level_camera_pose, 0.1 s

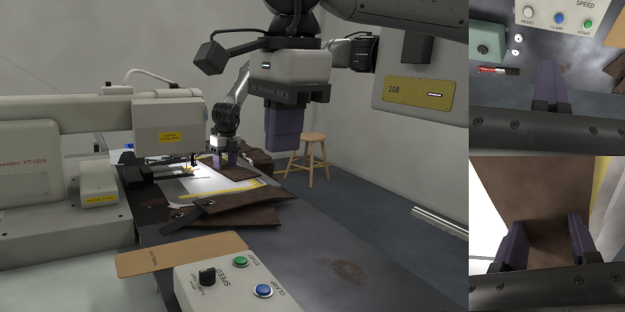R -24 374 1139, 0 100 0, 82 0 58, 49. L 60 101 404, 0 100 0, -40 0 92, 0. Camera 390, 1 29 96, 100 -2 0
R494594535500600500582500558049 L515525351500600500460500592000

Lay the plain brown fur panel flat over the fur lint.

R495595535500600500582500558039
